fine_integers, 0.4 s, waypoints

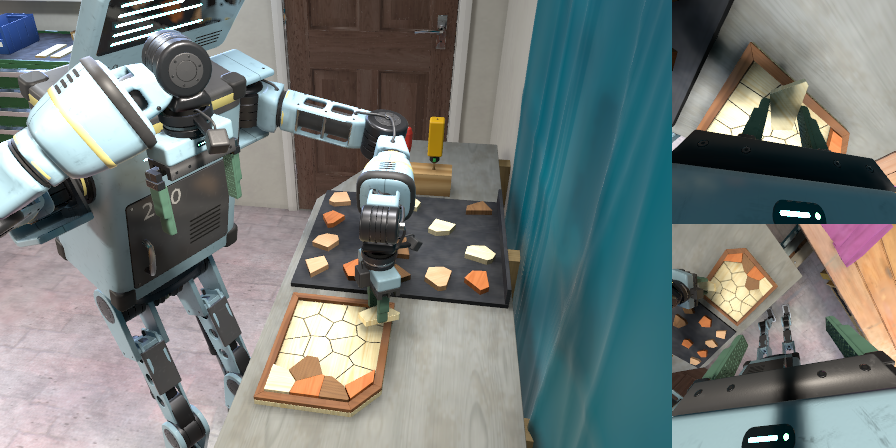R 399 -167 447, 0 0 -100, 0 -100 0, 110. L 487 147 76, -1 0 -100, 84 -55 0, 40. Base. Camera 998 -584 877, -54 64 -55, 78 63 -3
39894,-16692,44677,-31388,19,-23,11000,48716,14689,7638,27625,14941,-101,3998,0,0,0

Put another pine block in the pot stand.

39861,-16643,44672,-31381,19,-21,11000,51454,4353,7524,25861,17631,-132,3456,-56,48,5
